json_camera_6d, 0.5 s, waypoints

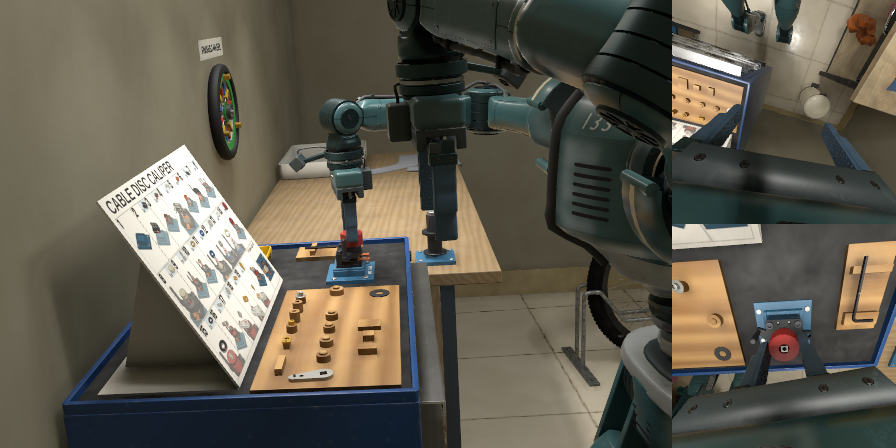R 26 14 1417, 8 96 26, -10 -25 96, 39. L 103 -12 795, 8 96 26, 1 26 -97, 110. Base. Camera 466, -8 -96 -26
{"right": {"position": [0.026, 0.014, 1.417], "rotation": [-0.991, 0.108, -0.075, -0.101, -0.253, 0.962], "gripper": 0.039}, "left": {"position": [0.103, -0.012, 0.795], "rotation": [0.997, -0.077, -0.012, 0.008, 0.259, -0.966], "gripper": 0.110}, "base": [0.000, 0.000, 0.000]}

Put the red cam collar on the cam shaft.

{"right": {"position": [0.024, 0.016, 1.417], "rotation": [-0.986, 0.152, -0.073, -0.109, -0.245, 0.963], "gripper": 0.029}, "left": {"position": [0.103, -0.012, 0.795], "rotation": [0.997, -0.077, -0.012, 0.008, 0.259, -0.966], "gripper": 0.110}, "base": [0.000, 0.000, 0.000]}
